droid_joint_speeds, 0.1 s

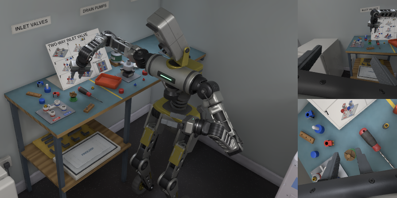R joints 61 96 -53 121 -107 107 137, 309 -501 156, 0 -44 -90, -91 38 -18, 36. L joints 17 48 19 115 -55 75 -59, 388 229 304, 28 -96 -7, -91 -25 -34, 110. Torso joints 423. Base. Camera 1328 827 1154, -66 -50 -57, -65 76 8

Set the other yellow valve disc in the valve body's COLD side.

[0.00, -0.03, 0.00, -0.02, -0.01, 0.01, -0.01, 0.68, 0.02, 0.00, -0.03, -0.02, -0.01, 0.00, -0.01, 0.00, 0.000, -0.227, 0.000, 0.00]
